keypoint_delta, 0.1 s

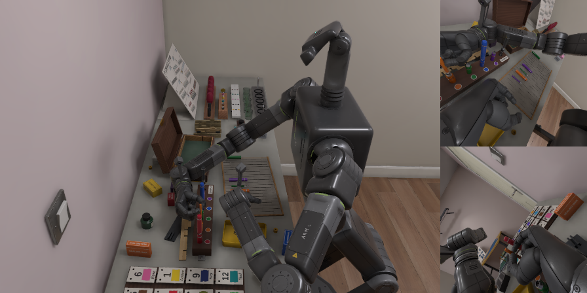R -45 856 899, 79 -8 -61, -61 4 -79, 0, tips 18 37 106, 19 54 108, 7 45 65, -10 42 58, -22 41 52. L 127 854 952, 73 52 44, 67 -43 -60, 11, tips 15 -29 124, 15 -65 125, 6 -44 75, -10 -40 66, -21 -39 60. Base. Camera 980, 1 56 83, 100 -2 0

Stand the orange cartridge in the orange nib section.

R499501499501502500501502500t501504498i501496497m500500500r500500500l500500500 L500500500503498497497502503t500500499i500500500m500500500r500500500l500500500 B500500500
